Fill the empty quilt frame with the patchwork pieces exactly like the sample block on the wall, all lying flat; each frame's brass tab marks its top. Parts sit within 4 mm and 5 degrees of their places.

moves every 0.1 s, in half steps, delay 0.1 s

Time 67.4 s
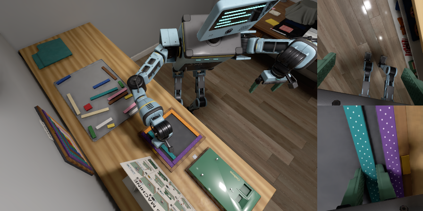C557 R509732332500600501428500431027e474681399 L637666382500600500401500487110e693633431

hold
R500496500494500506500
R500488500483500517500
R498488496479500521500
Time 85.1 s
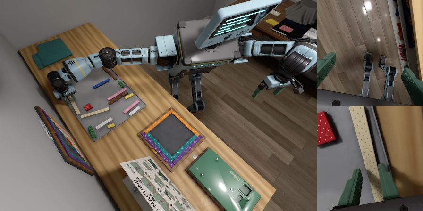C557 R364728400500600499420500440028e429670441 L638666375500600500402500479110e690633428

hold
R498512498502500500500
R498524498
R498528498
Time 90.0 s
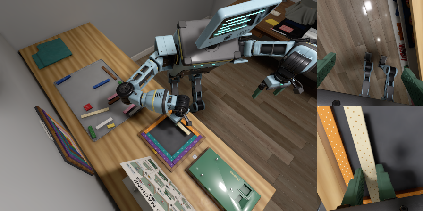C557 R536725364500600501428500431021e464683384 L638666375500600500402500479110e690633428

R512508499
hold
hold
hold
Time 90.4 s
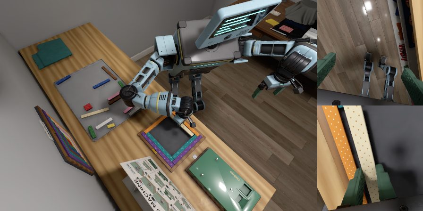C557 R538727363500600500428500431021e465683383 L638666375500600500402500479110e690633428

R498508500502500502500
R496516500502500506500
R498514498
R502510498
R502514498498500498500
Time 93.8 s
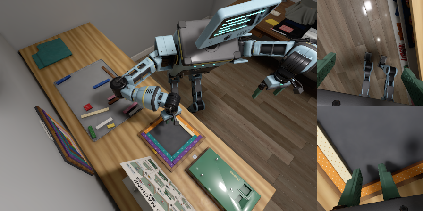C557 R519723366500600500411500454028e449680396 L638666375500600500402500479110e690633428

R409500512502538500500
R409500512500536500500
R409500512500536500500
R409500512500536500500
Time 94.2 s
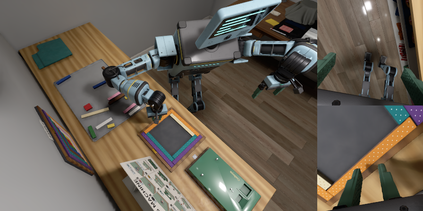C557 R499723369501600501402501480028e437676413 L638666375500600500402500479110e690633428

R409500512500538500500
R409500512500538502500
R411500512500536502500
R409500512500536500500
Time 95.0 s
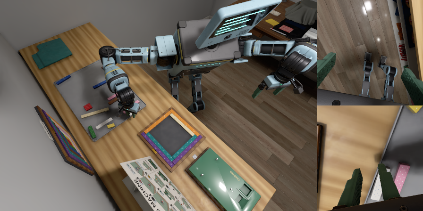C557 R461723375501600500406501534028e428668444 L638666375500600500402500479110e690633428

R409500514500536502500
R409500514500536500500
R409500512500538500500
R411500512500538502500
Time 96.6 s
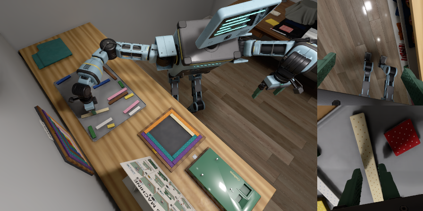C557 R403728384501600500462501592028e428665455 L638666375500600500402500479110e690633428

R500512500
R500524500
R500526500
R500522500
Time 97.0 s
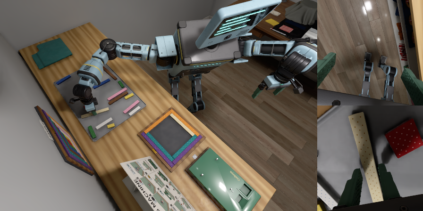C557 R403731384501600500462501592028e428665455 L638666375500600500402500479110e690633428

hold
R500504500
hold
hold
R500500500500500500487
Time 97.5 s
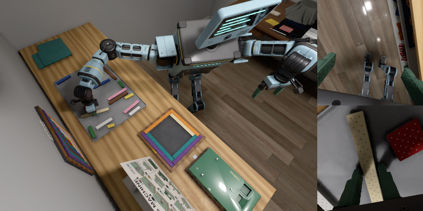C557 R403734384501600500462501592028e428665455 L638666375500600500402500479110e690633428

hold
hold
hold
R500496500
R500482500500500500492
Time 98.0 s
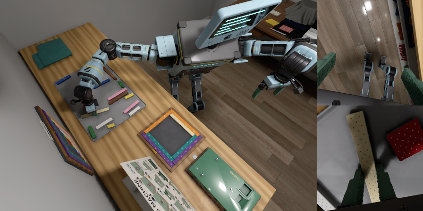C557 R403734384501600500462501592021e428665455 L638666375500600500402500479110e690633428

R504466500
R520460497500498500500
R542460493500496500500
R565468488500494500500
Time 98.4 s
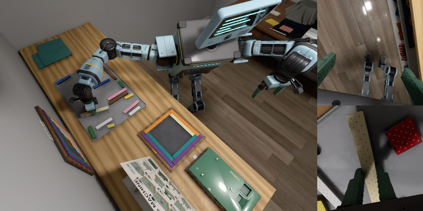C557 R405728383501600499461501592021e428664456 L638666375500600500402500479110e690633428

R585476482500492500500e500502502
R601484479500490500500e500504494
R609490477500488498500e499504484
R611496478500488498500e498506476
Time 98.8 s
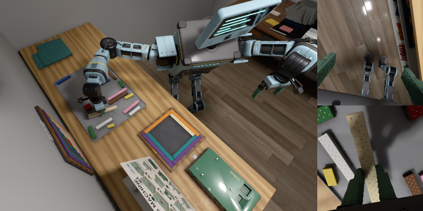C557 R422722380500600499456501590021e428664456 L638666375500600500402500479110e690633428

R611498478500490498500e498512470
R611500478500490498500
R611502476500488500500
R611502478502488500500
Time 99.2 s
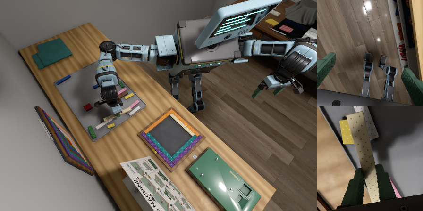C557 R446722375500600499449501586021e428666450 L638666375500600500402500479110e690633428

R611500478502490498500
R611500478500490498500
R611500478500490500500
R613502478500488500500
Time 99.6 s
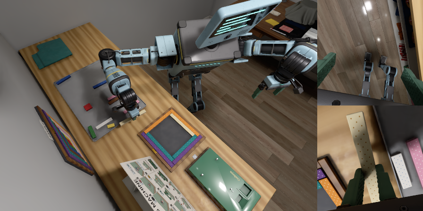C557 R469722370500600500442500581021e429669435 L638666375500600500402500479110e690633428

R613506478500488498500
R613510478500488498500
R607512479500490500500
R593516482500492500500
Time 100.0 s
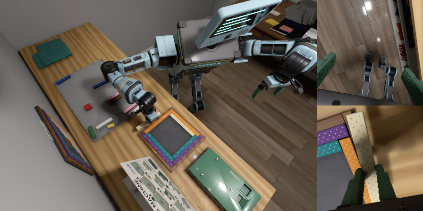C557 R496723365500600500434500575021e439677411 L638666375500600500402500479110e690633428

R573518487500494500500e538516441
R546516493500496500500
R526512494
R510506497500498498500
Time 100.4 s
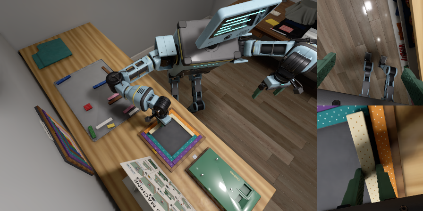C557 R509726362500600500431500573021e445679402 L638666375500600500402500479110e690633428

hold
hold
R500508500496500502500
R500516502494500504500
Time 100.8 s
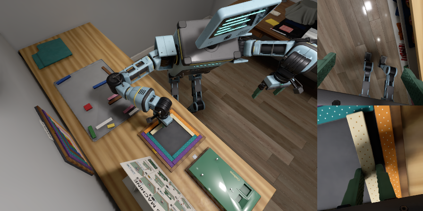C557 R510727362500600500431500572021e445680401 L638666375500600500402500479110e690633428

R500514504
R502510502
R502514500502500498500
R500520500504500496500
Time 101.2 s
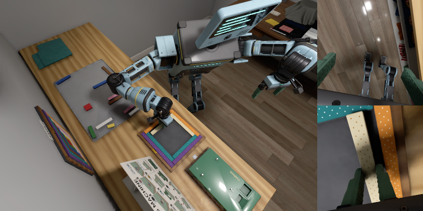C557 R510730362499600497431501572021e445681401 L638666375500600500402500479110e690633428

R498514500
R498504502502500500500
R500500500
hold
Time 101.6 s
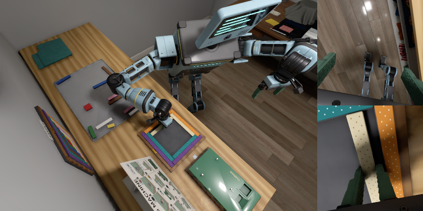C557 R510732362500600499431501572021e445682402 L638666375500600500402500479110e690633428

R500500500500500500510
R500500500500500500507
R500498500502500502500
R500492502511500511500
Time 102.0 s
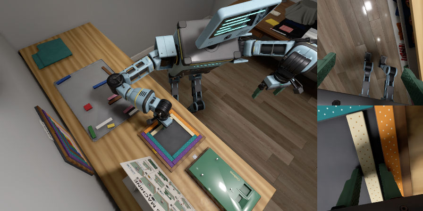C557 R510732362500600500431500572030e445682402 L638666375500600500402500479110e690633428

R500486502519500521500
R495490508521500521500
R485496515515500515500
R483500517
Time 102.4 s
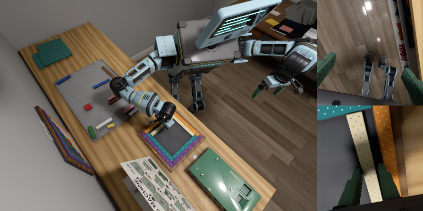C557 R510730363489599511432484571028e450682396 L638666375500600500402500479110e690633428

R489502513502500502500
R494502506
hold
hold
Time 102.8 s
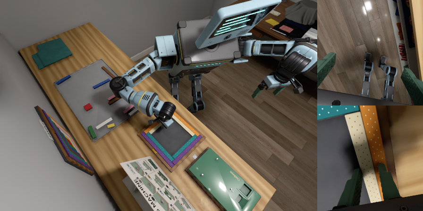C557 R507731366486598514432480571028e450682396 L638666375500600500402500479110e690633428

hold
R507488491491500493500
R513476485483498485500
R498468496481492481500
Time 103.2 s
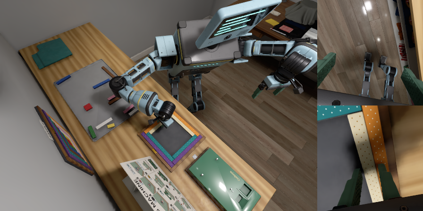C557 R509728364491599508431488571028e448681398 L638666375500600500402500479110e690633428

R475470512485486483500
R450476527489480489500
R432482537494472494500
R419488546498466496500
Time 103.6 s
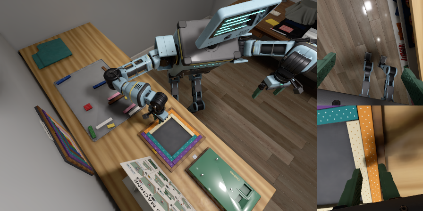C557 R502723368499600499423500563028e441678408 L638666375500600500402500479110e690633428

R413494550500464498500
R409496552500464500500
R411498552500464502500
R411500552500464502500e482470614
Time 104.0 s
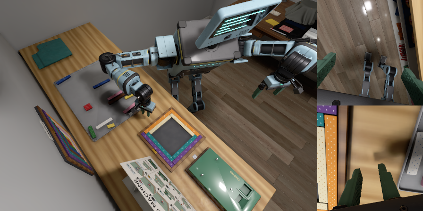C557 R483722379501600499409501541028e430670431 L638666375500600500402500479110e690633428

R409502552500464502500e492474613
R411500552500462500500e499478610
R409500554500462502500
R411498552500464502500
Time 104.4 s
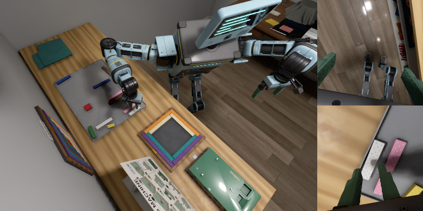C557 R462722392501600499401501511028e429663462 L638666375500600500402500479110e690633428

R409500552500462502500
R409500552500462500500e522492581
R409500552500464502500e523498571
R409500552502462502500e522496561
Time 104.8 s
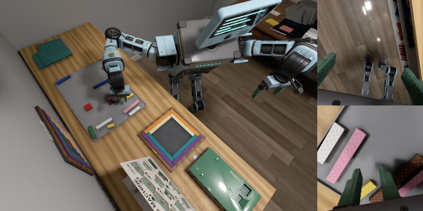C557 R445722402501600499401501488028e432660476 L638666375500600500402500479110e690633428

R411500552502462502500e522496555
R411498552500462502500e519504545
R411500554500462502500
R411500554500464500500
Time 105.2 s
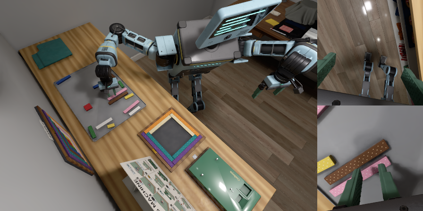C557 R426722413501600499408501461028e437660488 L638666375500600500402500479110e690633428

R411500554500464500500
R411502552500462502500e507510514
R409504552502462502500e505514512
R411506552502462502500
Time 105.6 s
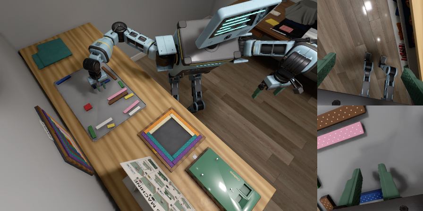C557 R407723425502600499422501438028e440662493 L638666375500600500402500479110e690633428

R413510552500464502500
R425514545500468502500
R442514534500476502500
R463514521500484502500
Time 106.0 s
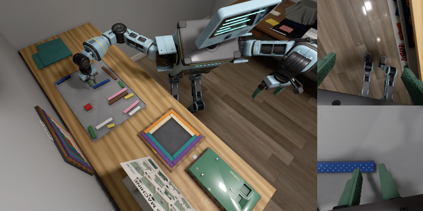C557 R390725435502600500439501421028e439664493 L638666375500600500402500479110e690633428

R479510511500490502500
hold
hold
hold
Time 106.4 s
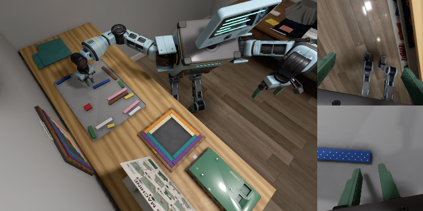C557 R386727438501600499444500417028e439665493 L638666375500600500402500479110e690633428

R500500500 B500502498
B500507494
B501514489
B501521483
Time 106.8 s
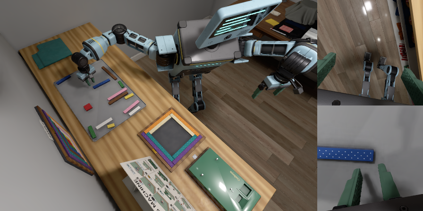C557 R387727440501600500443500418028e440665494 L638666375500600500402500480110e691633428

B502527478
B502531474
B502533473
B502533472
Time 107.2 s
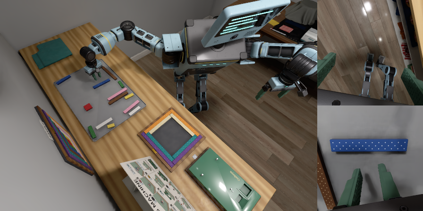C557 R397727454501600500438500422028e452665503 L643666372500600500401500486110e697633422

B502532473
B502529476
B502524481
B501517486
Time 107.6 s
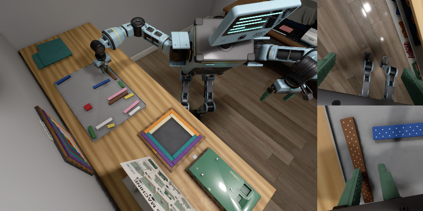C557 R409726469501600499432500427028e467665514 L648666368500600500400500494110e706633413

B500509492
hold
hold
hold
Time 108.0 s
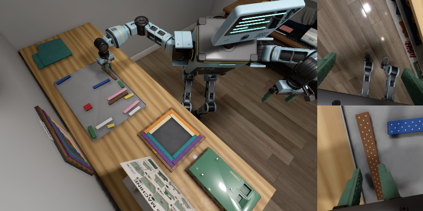C557 R412727473501600499431500428028e473665518 L649666367500600500400500496110e709633410

hold
hold
hold
hold
R498510496
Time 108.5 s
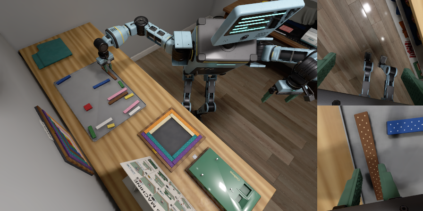C557 R412727473501600499431500428028e473665518 L648666367500600500400500496110e709633411

R496520494502500500500
R496524494
R498522496
R498520498
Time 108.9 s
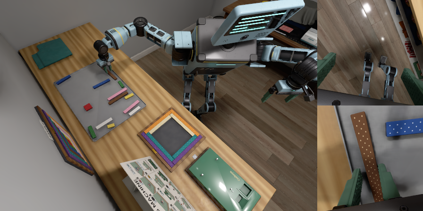C557 R411730472501600500431501428028e471666516 L648666367500600500400500496110e709633411

R500520498
R500514498
hold
hold
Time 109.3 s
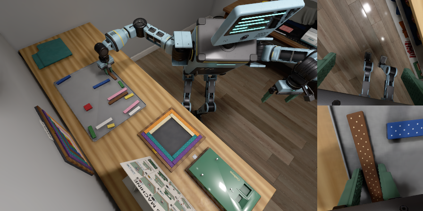C557 R411734471501600500431501428028e471667516 L648666367500600500400500496110e709633411

hold
R500500502500500498487
hold
R500500500
hold
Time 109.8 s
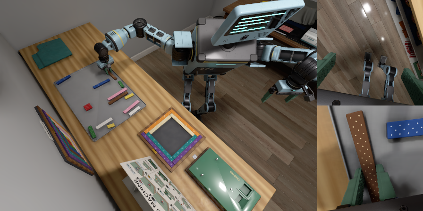C557 R411734472502600500431501428021e471667516 L648666367500600500400500496110e709633411

R500490498
R500474500500500500492
R507460491
R519458479
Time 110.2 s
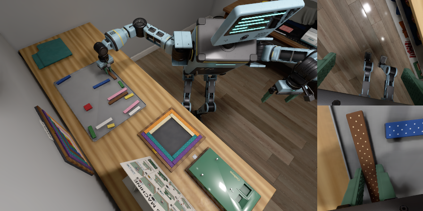C557 R411731471502600500431501428021e471666516 L648666367500600500400500496110e709633411

R531462460
R544472443
R553480428e493496490
R561488420
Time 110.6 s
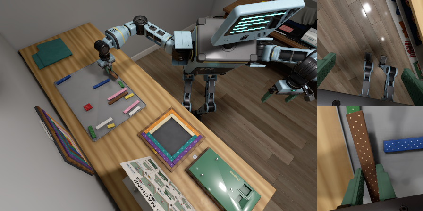C557 R417723464501600501431501428021e471662516 L648666367500600500400500496110e709633411

R563494418
R564498415
R564500415498502500500e478502465
R564502415e475506462
